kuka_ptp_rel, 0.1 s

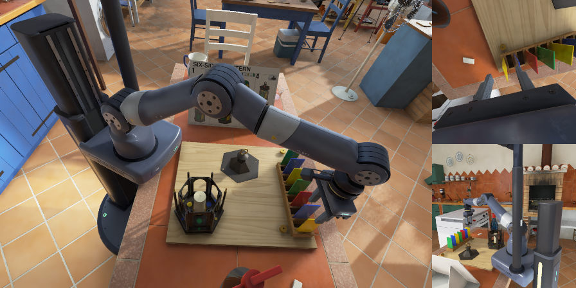R joints -1 63 30 0 88 -24, 705 16 207, -1 0 -100, -43 90 1, 52. Torso joints 483. Base. Camera 521 -353 748, -24 61 -75, 89 45 8

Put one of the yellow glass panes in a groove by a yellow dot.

PTP_REL {A1 -0.13, A2 1.63, A3 -2.20, A4 0.00, A5 0.56, A6 0.13}
